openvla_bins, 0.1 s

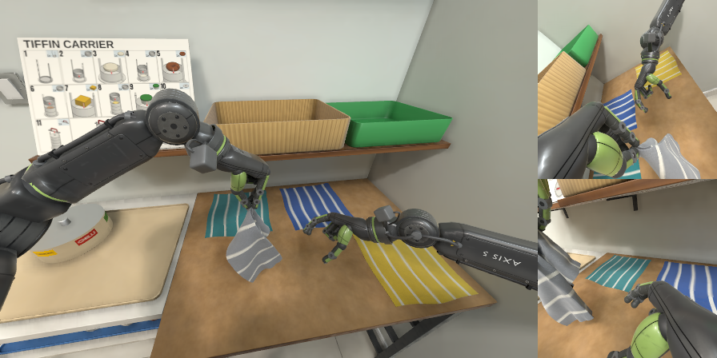R 131 175 485, -67 71 22, -32 -54 78, 76, tips 15 2 124, 24 93 125, 7 92 125, -10 40 66, -21 39 59. L -35 50 399, 1 82 57, -90 26 -35, 0, tips 16 -34 124, 24 -46 124, 4 -42 123, -10 -43 56, -22 -41 51. Base. Head -9 34. Camera 1326, 0 -82 -57

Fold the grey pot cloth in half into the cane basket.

128 128 128 128 128 128 203 128 128 128 128 128 128 128 128 128 128 128 128 128 128 128 128 128 128 128 128 128 0 128 128 128 128 128 128 128 128 128 128 128 128 128 128 128 128 128 128 128 128
